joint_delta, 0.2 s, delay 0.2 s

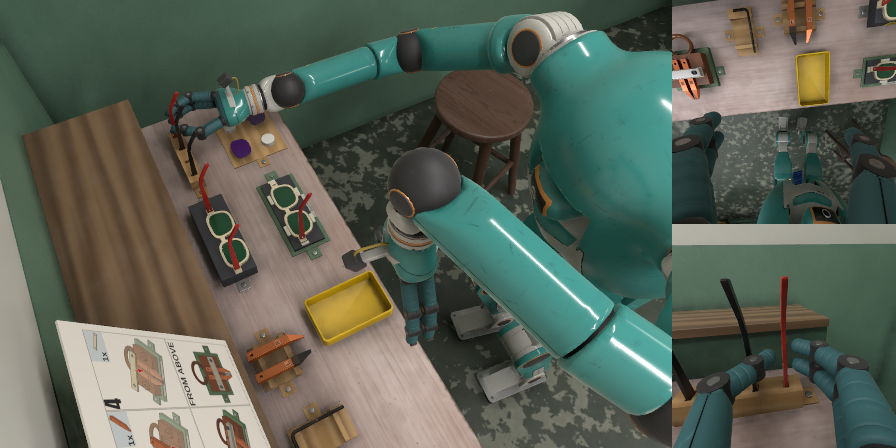R joints 47 56 -9 83 1 -13 143, 746 -424 69, 100 4 -4, 4 -100 1, 16, tips 0 -17 145, 12 16 146, -12 16 147. L joints 144 62 -85 94 -62 98 -26, 493 116 243, 0 0 -100, 0 -100 0, 126, tips 0 75 145, 12 -74 147, -12 -74 147. Torso joints 360. Base. Camera 677 396 934, -16 -49 -86, -95 31 0

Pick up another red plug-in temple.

R500500500501500500500489t500505500i500495500m500494500 B500500500
